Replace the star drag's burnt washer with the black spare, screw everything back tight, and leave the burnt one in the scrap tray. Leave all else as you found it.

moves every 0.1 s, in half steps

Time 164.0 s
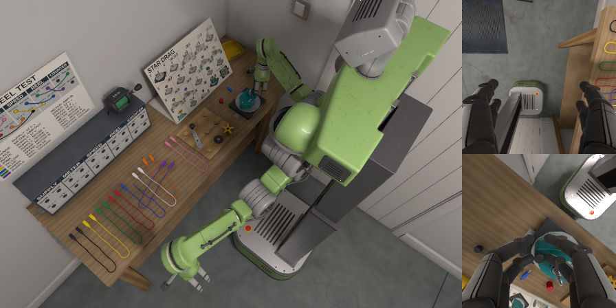C562 R549803501500600501491501400014t518485647i518515647m482517646r482484646e598759444 L479776290500600501422500562126t518574647i518426647m482426647r482574647e534738338

R500500496500528500500i500496500m500496500r500504500
R502500499500502500500m500501500r500505500
R501500504498478501500t500502499i500495498m500495498r500505498
R502500510498436501500t500507497i500488495m500487495r500512495
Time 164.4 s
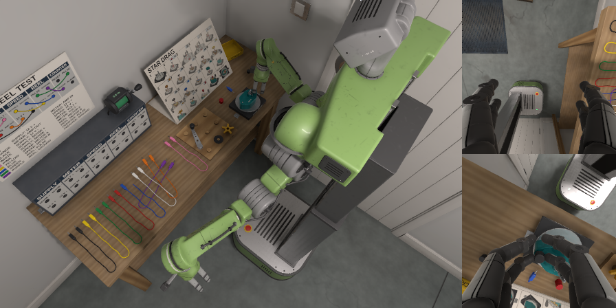C562 R549803500500600500485500401006t518489646i518511646m482516647r482485647e598759444 L479776290500600501422500562126t518574647i518426647m482426647r482574647e534738338

R501500515500400500500t500512494i500482491m500479491r500520491
R497498516502384499500t500513493i500482490m500476489r500523489
R493498515502382499500t500507496i500491495m500483492r500517492
R490498514500380500500t500499500i500501500m500493497r500507497
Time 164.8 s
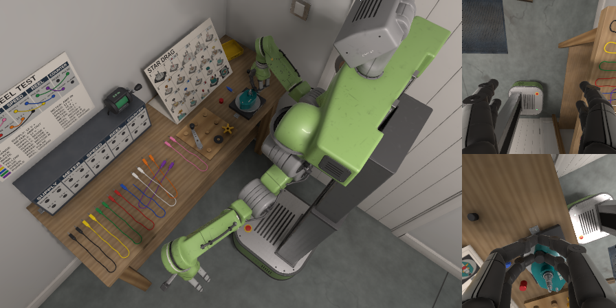C562 R548803504500600500559500419000t518493644i518504643m482514646r482486646e597756446 L479776290500600501422500562126t518574647i518426647m482426647r482574647e534738338

R489498510500380500500t500496501i500505502m500497499r500503499
R486498507501382502500t500496501m500496499
R484498504501382502500t500498501i500502501m500495499r500505499
R485498499500380500500t500506497i500492496m500485494r500514494
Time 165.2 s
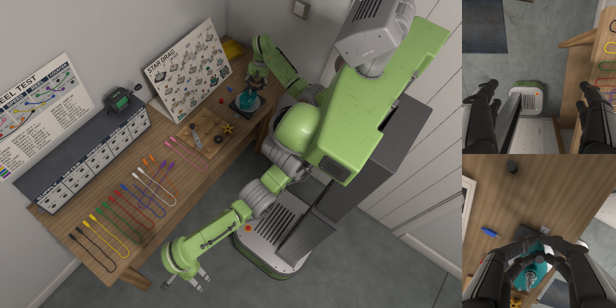C562 R545803505500600500600500493003t518490645i518509645m482516646r482485646e595753448 L479776290500600501422500562126t518574647i518426647m482426647r482574647e534738338

R487498499502394499500t500508497i500489495m500483493r500516493e492494503
R493498498501432502500t500502499i500496498m500490496r500510496e498500501
R499498498501470502500t500492502i500509502m500499499r500500499
R503498501501498502500t500488503i500515504m500504501r500495501
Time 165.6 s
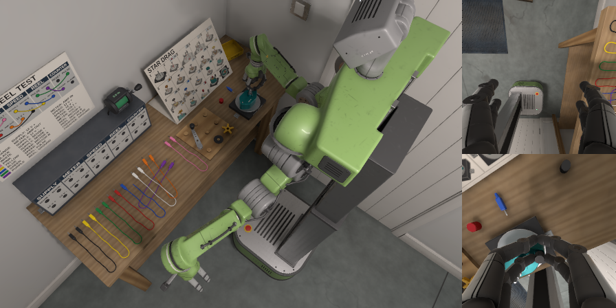C562 R542803505500600500590500544000t518492644i518505643m482515646r482486646e594752449 L479776290500600501422500562126t518574647i518426647m482426647r482574647e534738338

R507498502500522500500t500489502i500514503m500505500r500494500
R513500501500564500500t500494501i500508502
R518500502500602500500
R519500499500618500500m500501500r500499500
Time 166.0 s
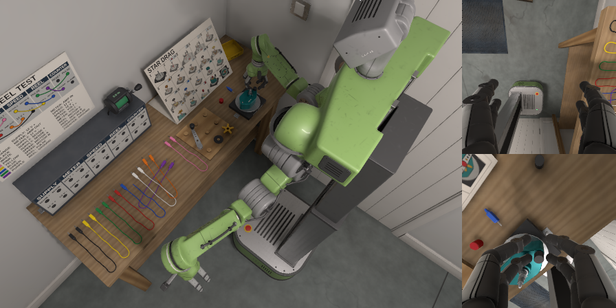C562 R544803505500600500600500504022t518480647i518519647m482520646r482480646e595753448 L479776290500600501422500562126t518574647i518426647m482426647r482574647e534738338

R519500495500618500500
R519500493500618500500r500501500
R515498490500618500500
R512498487500618500500
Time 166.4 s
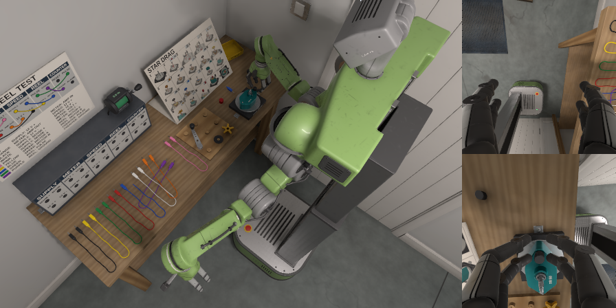C562 R548803504500600500568500427023t518480647i518519647m482520646r482480646e597756446 L479776290500600501422500562126t518574647i518426647m482426647r482574647e534738338

R511500483498618501500t500504500i500496500m500497500r500503500
R508500482498620501500t500505500i500495500m500496500r500504500
R505500483500608500500t500505500i500495500
R500500489500568500500t500505500i500495500m500496500r500504500
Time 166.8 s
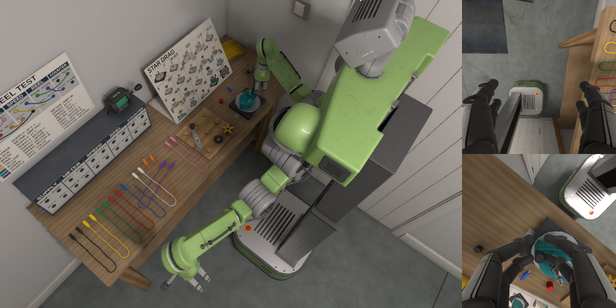C562 R549803501500600500491500400014t518485647i518515647m482517646r482484646e598759444 L479776290500600501422500562126t518574647i518426647m482426647r482574647e534738338

R500500496500528500500t500504500i500496500m500496500r500504500
R502500499500502500500t500501500i500499500m500499500r500500501
R503500503500478500500t500503498i500493497m500493497r500506497
R503500509500436500500t500509495i500485493m500485493r500515493
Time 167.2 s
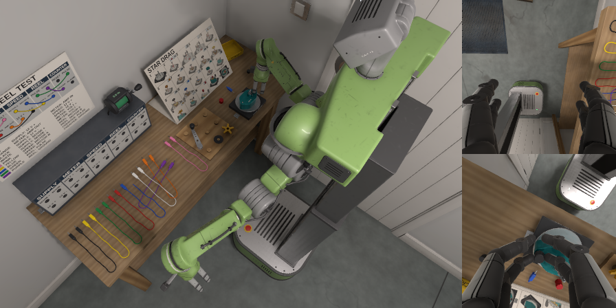C562 R549803500500600501485501401007t518488646i518511646m482516647r482485647e598759444 L479776290500600501422500562126t518574647i518426647m482426647r482574647e534738338

R501500515500400500500t500515493i500478489m500477489r500523489
R498498518500384500500m500477489r500523489
R494498517500380500500t500506497i500491495m500483493r500517493
R490498514500380500500t500498500i500501500m500493498r500507498
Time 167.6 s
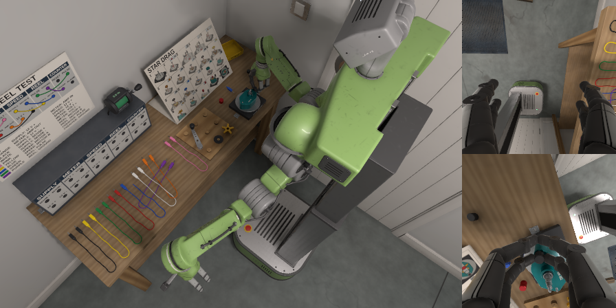C562 R548803504500600500560500420000t518493644i518504643m482514646r482486646e597757446 L479776290500600501422500562126t518574647i518426647m482426647r482574647e534738338

R489498510500382500500t500495502i500506502m500497500r500502500
R486498507501382502500t500496501m500497499r500503499
R484498504501382502500t500498501i500503501m500496499
R485498499503380501500t500506497i500491496m500486494r500514494
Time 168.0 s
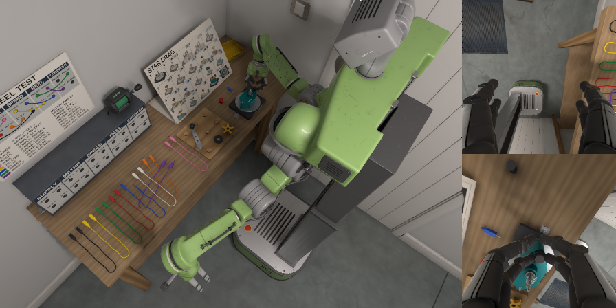C562 R545803505500600500600500493004t518489645i518509645m482516646r482485646e595753448 L479776290500600501422500562126t518574647i518426647m482426647r482574647e534738338

R487498499503392501500t500508496i500488494m500484493r500515493
R493500498500432500500t500502499i500496498m500490496r500509496
R499498498500470500500t500492502i500510502m500499499r500500499
R502498499500490500500t500488503i500516504m500505501r500495501
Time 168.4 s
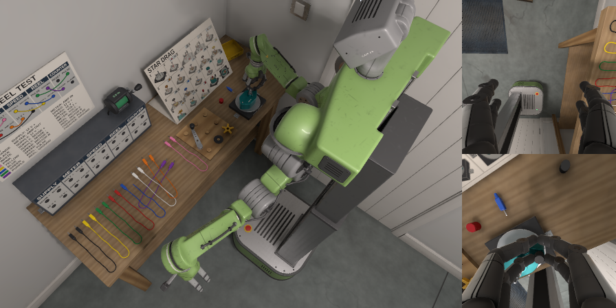C562 R542803505500600500589500545000t518490644i518506643m482515646r482485646e594752449 L479776290500600501422500562126t518574647i518426647m482426647r482574647e534738338

Rm500505501r500495501
Rt500495501i500508502m500505501r500495501
Rm500502500r500498500
R502498499501502502500
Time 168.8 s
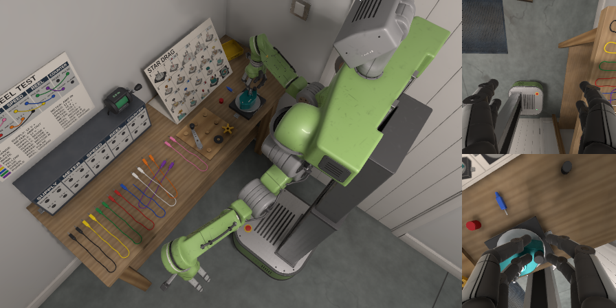C562 R542803505500600500589500546022t518481646i518519646m482520647r482480647e594752449 L479776290500600501422500562126t518574647i518426647m482426647r482574647e534738338

R503498501501508502500
R506500500500526500500
R511500502500564500500
R518500502500600500500
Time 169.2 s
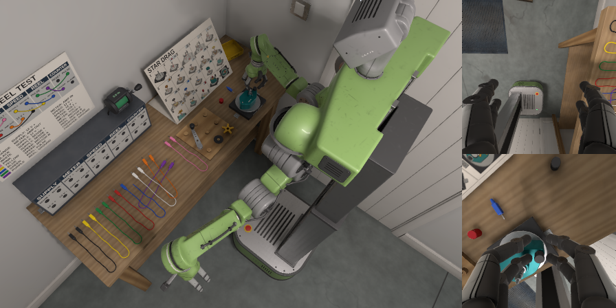C562 R543803505500600500597500525022t518481646i518519646m482520646r482480646e594752448 L479776290500600501422500562126t518574647i518426647m482426647r482574647e534738338

R522500501500616500500
R519500495498618501500
R518498491500618500500
R515498490500620500500
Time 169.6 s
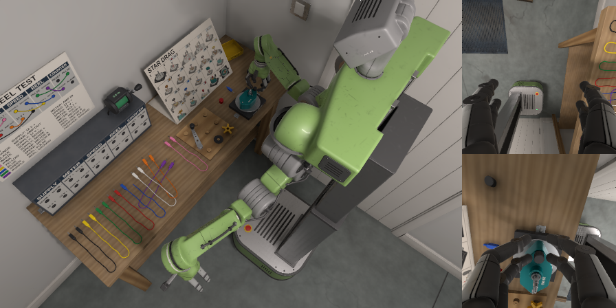C562 R547803505500600500582500443022t518481646i518519646m482520646r482480646e596755447 L479776290500600501422500562126t518574647i518426647m482426647r482574647e534738338

R512500487500618500500
R510500486500618500500t500503500i500497500m500497500r500503500
R506500483498620501500t500504500i500496500m500496500r500504500
R505500483498606501500t500504500i500496500m500496500r500504500
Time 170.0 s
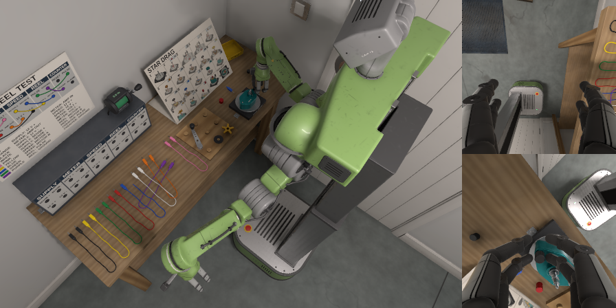C562 R549803502500600501510501401018t518483646i518517646m482518646r482482646e598758445 L479776290500600501422500562126t518574647i518426647m482426647r482574647e534738338

R502500489500568500500t500504500i500496500m500496500r500504500
R502500495500530500500t500504500i500496500m500500501r500504500
R502498499500502500500t500504500i500496500m500501500r500505500
R501500504500478500500t500501500i500497499m500495499r500504499
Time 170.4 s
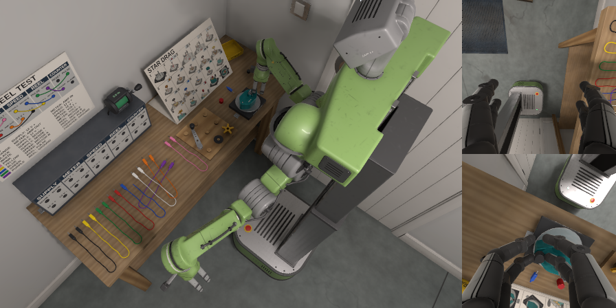C562 R549803500500600501479501402010t518487646i518513646m482517647r482485647e598759444 L479776290500600501422500562126t518574647i518426647m482426647r482574647e534738338

R502500510500436500500t500506497i500490496m500487495r500511495
R501500515500400500500t500511494i500483491m500478490r500520490
R497498516500382500500t500513493i500480490m500475488r500523488
R495498515500380500500t500509496i500487493m500476489r500522490
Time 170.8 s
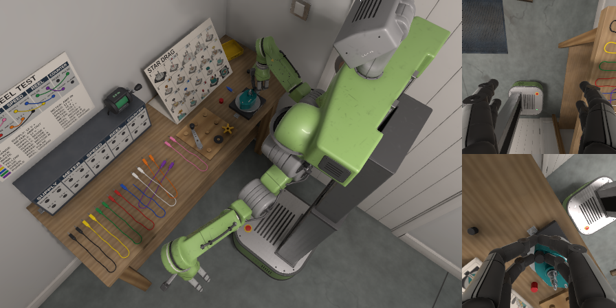C562 R549803502500600500530500405000t518493644i518505643m482515646r482487646e597757446 L479776290500600501422500562126t518574647i518426647m482426647r482574647e534738338

R492498514500380500500t500501500i500497499m500487495r500512495
R490496512500382500500t500495502i500507503m500496499r500503499
R488498509503382501500t500495502r500503499
R485498506503380501500t500497500i500505501m500495498r500504498
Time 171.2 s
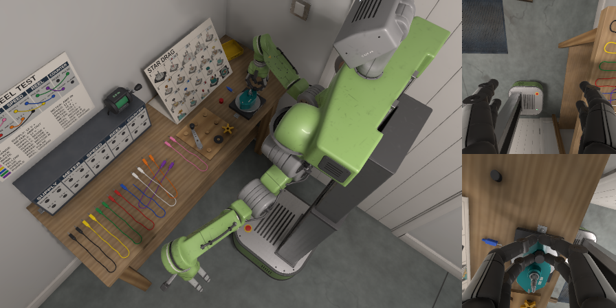C562 R546803505500600500596500472003t518489645i518508645m482515647r482485646e595754448 L479776290500600501422500562126t518574647i518426647m482426647r482574647e534738338

R485498499500380500500t500505497i500492496m500485494r500514494
R486498497500394500500t500508496i500489495m500483493r500516493
R492498496501432502500t500502499i500496498m500490496r500510496
R499498498501472502500t500493502i500509503m500499499r500500499
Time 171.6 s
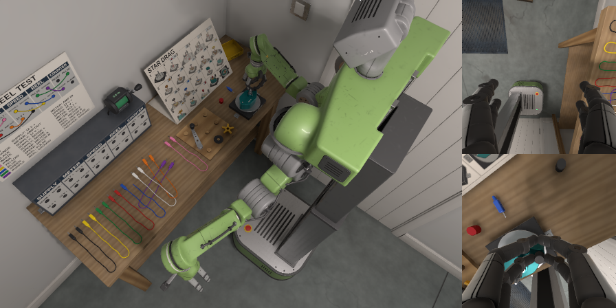C562 R543803505500600500591500542000t518492643i518505643m482514646r482486646e594752448 L479776290500600501422500562126t518574647i518426647m482426647r482574647e534738338

R502498499500498500500t500488503i500515504m500505500r500495500
R505498502500522500500r500495501
R511500502500564500500i500508502m500505501r500495501
R518500502500602500500m500502501r500498501
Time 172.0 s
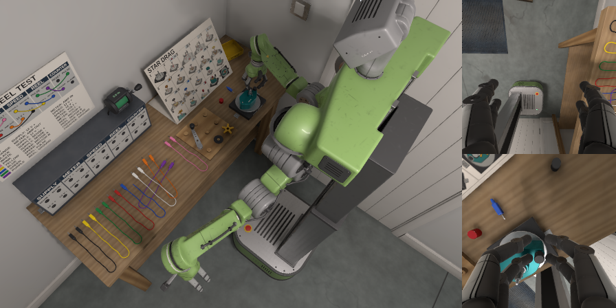C562 R543803505500600500597500525021t518481646i518518646m482519646r482481647e594752448 L479776290500600501422500562126t518574647i518426647m482426647r482574647e534738338

R522500501500618500500
R520498497499618503500
R518500491501618502500
R517500487500618500500
